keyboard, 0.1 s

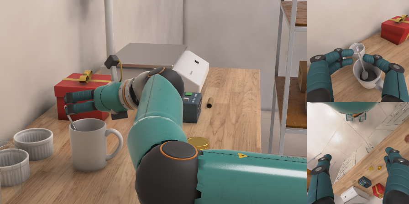R 413 106 768, 0 100 0, -84 0 -54, 126, tips 0 -75 146, 12 74 147, -12 74 147. L -161 317 899, -76 34 56, 64 25 72, 19, tips 0 19 130, 12 -17 131, -12 -18 131. Camera 459, 0 33 95, 100 1 0

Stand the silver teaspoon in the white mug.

L> d13 r14 s9 z12 thumb 0 -2 0 index 0 2 0 middle 0 2 0
